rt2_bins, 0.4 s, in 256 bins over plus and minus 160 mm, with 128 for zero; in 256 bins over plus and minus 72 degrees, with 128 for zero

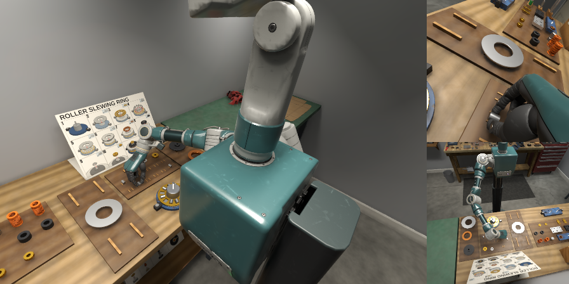R 564 -69 24, -21 0 -98, -2 100 1, 2, tips 15 35 124, 16 60 125, 7 44 69, -9 40 61, -21 39 55. Base. Camera -78 294 757, 49 -66 -57, -75 -65 11

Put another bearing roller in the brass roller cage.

0 128 128 137 128 128 128 255 128 128 128 128 128 128 128 128 126 128 128 127 128 129 127 128 128 128
